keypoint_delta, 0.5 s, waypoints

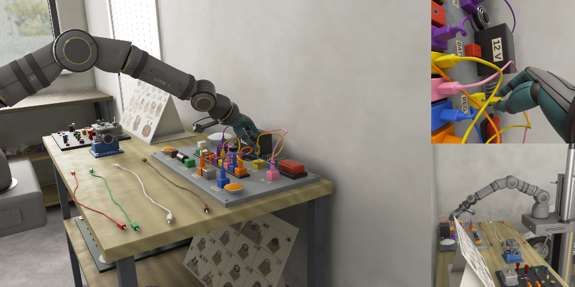R 92 302 1053, 47 87 -17, 51 -10 86, 0, tips 9 29 105, 14 47 106, 6 37 57. Base. Camera 378, -2 26 96, 100 6 0

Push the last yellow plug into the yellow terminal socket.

R502508497506500510502500502t504509498i501492498m500500500 B500500500
